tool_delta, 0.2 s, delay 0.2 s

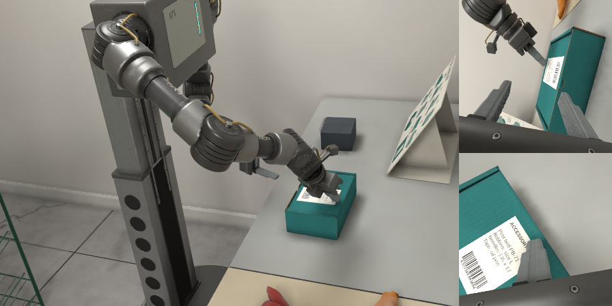R 189 934 1321, 46 84 30, 70 -12 -71, 0. L 29 892 1459, 77 10 -63, -9 99 4, 69. Base. Camera 1031, -6 49 87, 99 12 0

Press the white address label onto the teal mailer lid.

R486460493500500500501 L500500500500500500500 B500500500
